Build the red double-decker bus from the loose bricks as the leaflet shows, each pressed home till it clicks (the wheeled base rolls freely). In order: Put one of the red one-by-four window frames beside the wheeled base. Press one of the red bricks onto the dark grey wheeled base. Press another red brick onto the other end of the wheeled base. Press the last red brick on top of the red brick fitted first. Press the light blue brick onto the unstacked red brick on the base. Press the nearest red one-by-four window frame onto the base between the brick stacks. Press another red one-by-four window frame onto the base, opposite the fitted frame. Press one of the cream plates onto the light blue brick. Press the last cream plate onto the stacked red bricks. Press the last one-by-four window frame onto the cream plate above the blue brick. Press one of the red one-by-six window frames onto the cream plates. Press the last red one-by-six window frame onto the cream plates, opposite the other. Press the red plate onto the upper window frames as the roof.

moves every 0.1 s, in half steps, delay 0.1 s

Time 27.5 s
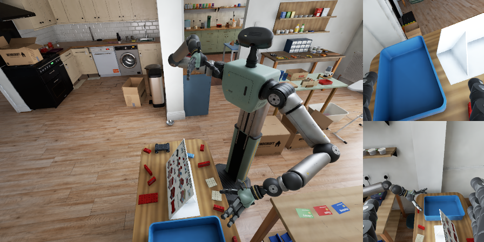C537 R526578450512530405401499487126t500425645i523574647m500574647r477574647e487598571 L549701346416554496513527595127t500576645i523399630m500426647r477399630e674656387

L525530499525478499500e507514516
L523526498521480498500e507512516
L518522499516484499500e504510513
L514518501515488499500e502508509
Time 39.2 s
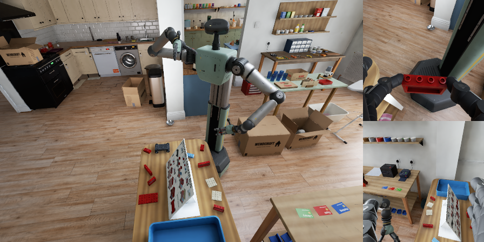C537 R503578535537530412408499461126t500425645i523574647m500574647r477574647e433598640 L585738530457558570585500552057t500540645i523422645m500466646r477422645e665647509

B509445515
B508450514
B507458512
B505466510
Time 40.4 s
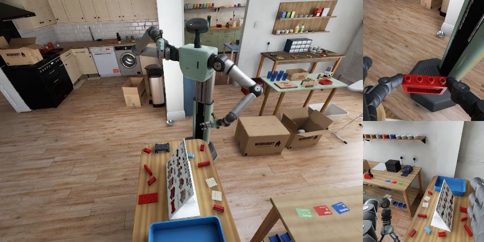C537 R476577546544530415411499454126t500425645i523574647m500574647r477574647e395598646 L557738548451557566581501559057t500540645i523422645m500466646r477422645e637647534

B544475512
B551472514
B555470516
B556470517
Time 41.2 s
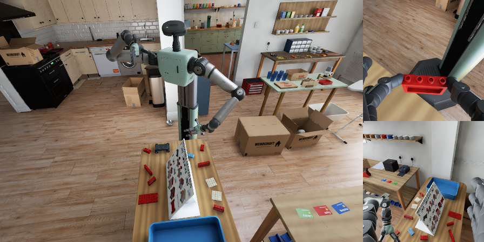C537 R437578518551530420416500446126t500425645i523574647m500574647r477574647e349598611 L518738528446558561575500566057t500540645i523422645m500466646r477422645e600647521

B544476513
B537480510
B529484508
B520488506
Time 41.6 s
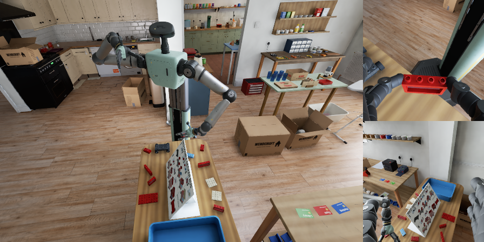C537 R420578505555530422418500443126t500425645i523574647m500574647r477574647e330597594 L501738518444558559572500569057t500540645i523422645m500466646r477422645e585647514

B511493504
hold
hold
hold
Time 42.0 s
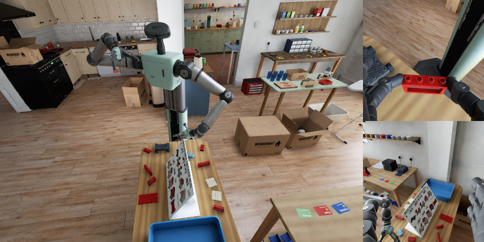C537 R416578501556530422419499442126t500425645i523574647m500574647r477574647e324597589 L497738515443558559572500570057t500540645i523422645m500466646r477422645e580647512

hold
hold
hold
hold
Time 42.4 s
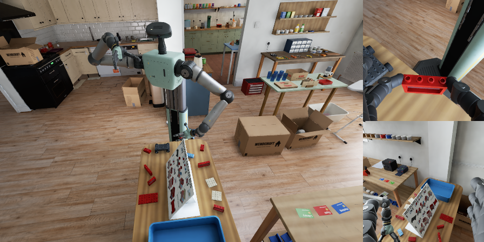C537 R417578501555530422419499442126t500425645i523574647m500574647r477574647e324598589 L498738515443558559572500570057t500540645i523422645m500466646r477422645e580647512

hold
hold
hold
L504516499
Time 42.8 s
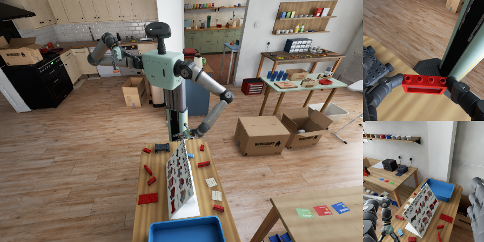C537 R417578501556530422419499442126t500425645i523574647m500574647r477574647e324597589 L497738515443558559572500570057t500540645i523422645m500466646r477422645e580647512

L505536493
L505554493500498500500
L505566495
L502560498500498500500
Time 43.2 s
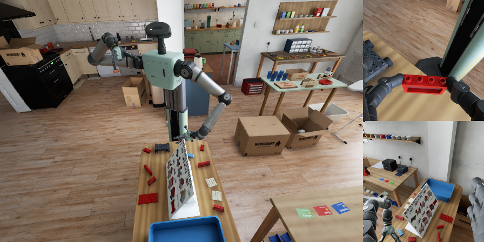C537 R416578501555530422419499442126t500425645i523574647m500574647r477574647e324598589 L499745514443557558571500570057t500540645i523422645m500466646r477422645e577652512

L502544500
L502528502
L500516502
L500506502
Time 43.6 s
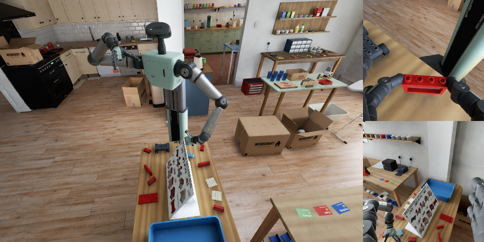C537 R417578501556530422419499442126t500425645i523574647m500574647r477574647e324597589 L499756514442557558571500571057t500540645i523422645m500466646r477422645e572660512

hold
hold
L500498502
L500500502
L500514502502500502500
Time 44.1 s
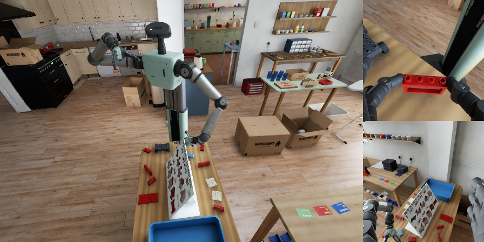C537 R417578501556530422419499442126t500425645i523574647m500574647r477574647e324598589 L499757514442557558571500571057t500540645i523422645m500466646r477422645e571660512

L502526500501500504500
L500524500501500504500
L500514500
L500508502
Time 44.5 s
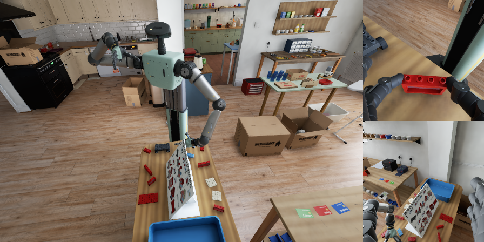C537 R416578501555530422419499442126t500425645i523574647m500574647r477574647e324598589 L499761513441555559571501571057t500540645i523422645m500466646r477422645e568663512

L500508502
hold
hold
hold
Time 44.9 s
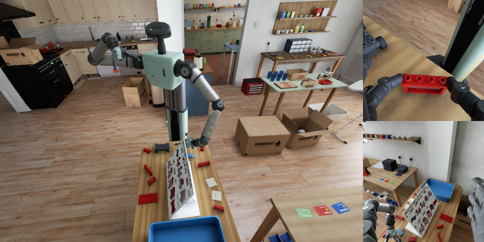C537 R416578502556530422419499442126t500425645i523574647m500574647r477574647e324598589 L499761513441555559571500570057t500540645i523422645m500466646r477422645e567664511

Lt500484498m500523495
Lt500499500m500500501
Lt500501500
Lm500499500
Lt500501500
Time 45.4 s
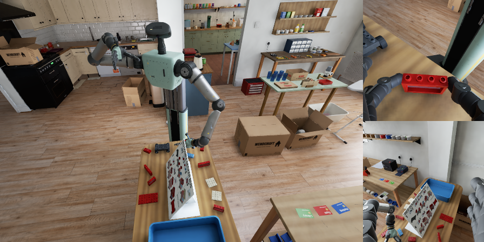C537 R416578501556530422419499442126t500425645i523574647m500574647r477574647e324598589 L499762513441555559571500570061t500542645i523422645m500464647r477422645e567664511

Li500498499m500499499r500498499
Lt500505500i500497499m500495499r500497499
Lt500509500i500487493m500489500r500487493
L502498502t500511500i500483490m500488500r500483490
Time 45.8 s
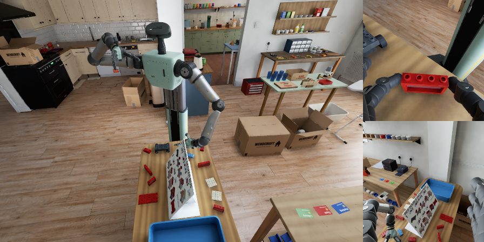C537 R416578501556530422419499442126t500425645i523574647m500574647r477574647e324598589 L499762513441555559571501570064t500543645i523421644m500462646r477421644e567664511

Lt500507500i500484490m500492500r500484490
Lt500502500i500487491r500487491
Li500492494r500492494
L500496502t500498500i500495496r500495496
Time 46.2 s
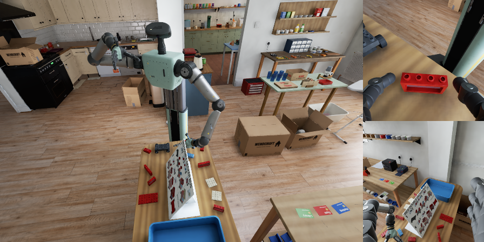C537 R417578501556530422419499442126t500425645i523574647m500574647r477574647e324597589 L499762513441555559571501570084t500552645i523403634m500451647r477403634e567664511

hold
L500494502i500498498r500498498
L499490504i500499499r500499499
L504480503
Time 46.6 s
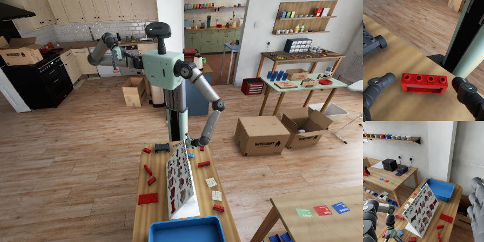C537 R417578501556530422419499442126t500425645i523574647m500574647r477574647e324597589 L499762513441555559571501570082t500551645i523398630m500451646r477398630e567664511

L510466500
L534466492498492500500
L568482485498478500500
L587496480500468502500
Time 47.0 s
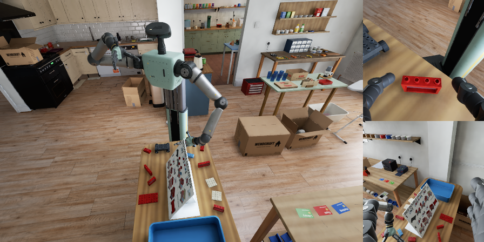C537 R416578501556530422419499442126t500425645i523574647m500574647r477574647e324598589 L502756512440556557569501572082t500551645i523398629m500451646r477398629e572659513

L590500479500464502500
L581500479498464502500
L575500482498464500500
L577500482498464500500
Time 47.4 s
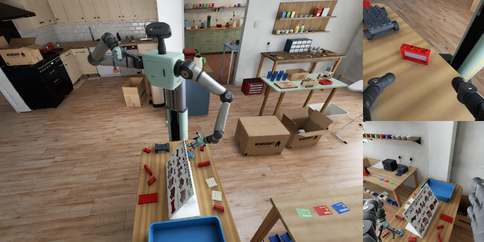C537 R417578501556530422419499442126t500425645i523574647m500574647r477574647e324598589 L521756507427556540549502587082t500551645i523398629m500451646r477398629e582650519

L583498479498464500500
L577500482498470500500
L560506487498478500500
L536506491498488500500
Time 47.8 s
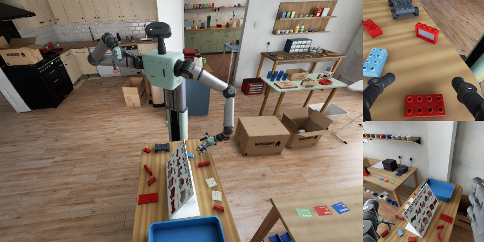C537 R417578501556530422419499442126t500425645i523574647m500574647r477574647e324598589 L539756502420557519525503597082t500551645i523398629m500451646r477398629e588645527

L515502497
hold
L498498502500500500500
hold
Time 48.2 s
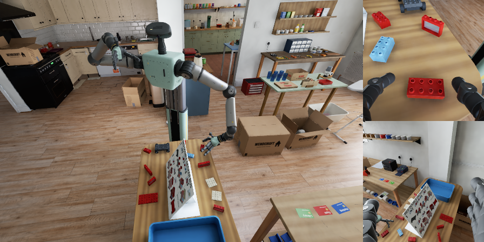C537 R417578501556530422419499442126t500425645i523574647m500574647r477574647e324598589 L544757501419557514520504598082t500551645i523398629m500451646r477398629e588646528

L499512506
L498534508500498500500
L497542507
L497536506
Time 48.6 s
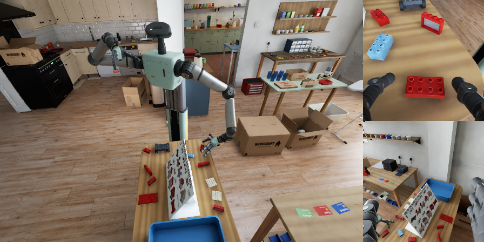C537 R417578501555530422419499442126t500425645i523574647m500574647r477574647e324598589 L544760501419557514520503598082t500551645i523398629m500451646r477398629e586649527

L498522502
hold
hold
hold
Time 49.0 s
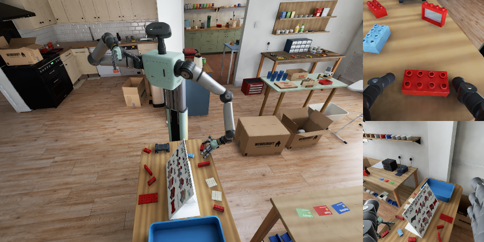C537 R417578501555530422419499442126t500425645i523574647m500574647r477574647e324598589 L543766502419557514519503598082t500551645i523398629m500451646r477398629e583654525

hold
L502500502t500497500m500504500
Lt500495500m500505500
L499500504m500505500
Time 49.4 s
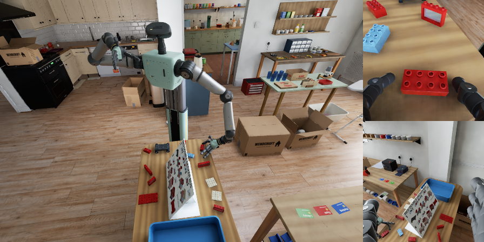C537 R417578501555530422419499442126t500425645i523574647m500574647r477574647e324598589 L543766502419557514519503598082t500550645i523398629m500452646r477398629e583654525

L497498504m500505500
Lt500498500m500505500
Lt500498500m500505500
Lt500497500m500505500
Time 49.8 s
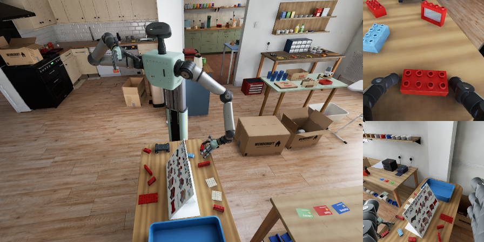C537 R417578501556530422419499442126t500425645i523574647m500574647r477574647e324598589 L543766502419557514519503598072t500546645i523398629m500458646r477398629e583654526

Lt500496500m500505500
Lt500495500m500505500
Lt500495500m500505500
Lt500495500m500505500
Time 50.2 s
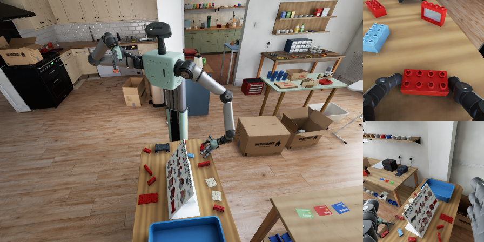C537 R417578501555530422419499442126t500425645i523574647m500574647r477574647e324598589 L543766502419557514519503598062t500543645i523398629m500463646r477398629e583654526

L500494502t500495500i500501501m500509499r500501501
L497476504t500484498i500505504m500525494r500505504
L491454504t500473494i500506505m500539486r500506505
L467440504t500470493i500506505m500541484r500506505
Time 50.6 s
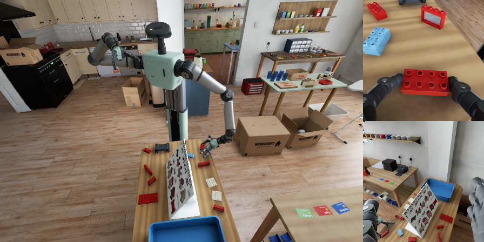C537 R417578501556530422419499442126t500425645i523574647m500574647r477574647e324598589 L543763502419557514519503598059t500542645i523400631m500466646r477400631e584652527

L438436504500496500500t500469492i500506505m500542484r500506505
L420448505500494500500i500506505r500506505
L407464504500492500500i500507505r500507505
L402478503500492500500i500506504r500506504
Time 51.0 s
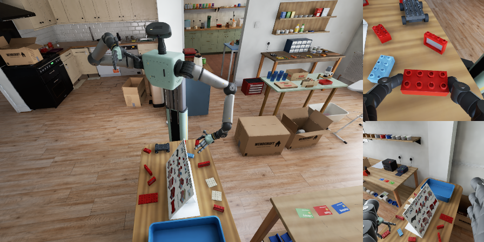C537 R417578501556530422419499442126t500425645i523574647m500574647r477574647e324598589 L529752502419558512516503599057t500540645i523406637m500466646r477406637e590644535

L400484501500492502500e493526527
L400488501500490502500i500504502r500504502e489530524
L402492503498490500500i500504502r500504502
L403494506498490500500i500504502r500505503
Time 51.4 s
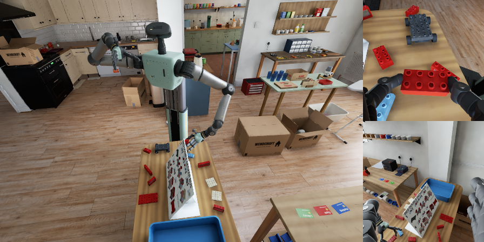C537 R417578501556530422419499442126t500425645i523574647m500574647r477574647e324598589 L507749502418558506509503600057t500540645i523413641m500466646r477413641e589649542

L402494503500490502500i500505503r500505503
L402496503500490500500
L402496501500490500500
L404498502500490500500
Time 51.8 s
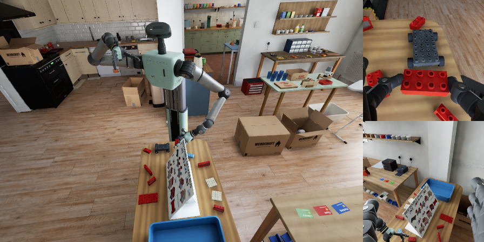C537 R417578501555530422419499442126t500425645i523574647m500574647r477574647e324598589 L486748502418558500502503600057t500540645i523418644m500466646r477418644e584659547

L402500503498490500500
L404502504498490500500
L402504503500492500500
L404506500500492500500
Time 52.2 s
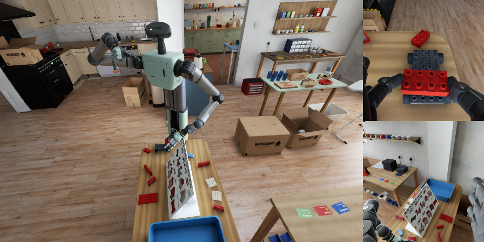C537 R416578501555530422419499442126t500425645i523574647m500574647r477574647e324598589 L464749502418558494495503600057t500540645i523419644m500466646r477418644e574671550

L408510501500492500500
L428516502
L453518501
L478516500
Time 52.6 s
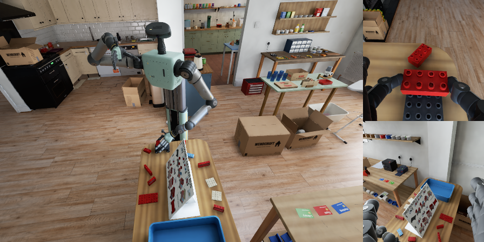C537 R416578501555530422419499442126t500425645i523574647m500574647r477574647e324598589 L445752502419558491491503600057t500540645i523419644m500466646r477418644e561682551

L496514501500498500500
hold
L504502503
hold
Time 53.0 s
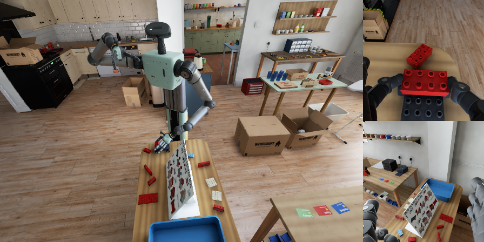C537 R416578501556530422419499442126t500425645i523574647m500574647r477574647e324598589 L444755502419558491490503600057t500540645i523419644m500466646r477418644e558684551

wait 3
L502500500
hold
L502498500
L502498500
hold
hold
